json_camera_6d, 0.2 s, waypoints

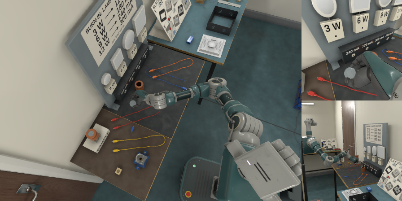R -106 13 1204, -56 52 65, -30 -86 42, 21, tips 15 21 124, 15 71 126, 7 44 66, -10 42 59, -21 41 53. Base. Camera 1185, -7 -42 -91
{"arm": {"position": [-0.106, 0.013, 1.204], "rotation": [-0.773, -0.043, -0.633, -0.299, -0.856, 0.422], "gripper": 0.021, "thumb": [0.015, 0.021, 0.124], "index": [0.015, 0.071, 0.126], "middle": [0.007, 0.044, 0.066], "ring": [-0.010, 0.042, 0.059], "little": [-0.021, 0.041, 0.053]}, "base": [0.000, 0.000, 0.000]}

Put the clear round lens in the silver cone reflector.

{"arm": {"position": [-0.096, 0.054, 1.171], "rotation": [-0.726, 0.062, -0.685, -0.452, -0.794, 0.407], "gripper": 0.006, "thumb": [0.016, 0.031, 0.122], "index": [0.016, 0.061, 0.124], "middle": [0.007, 0.044, 0.065], "ring": [-0.010, 0.043, 0.057], "little": [-0.021, 0.041, 0.052]}, "base": [0.000, 0.000, 0.000]}
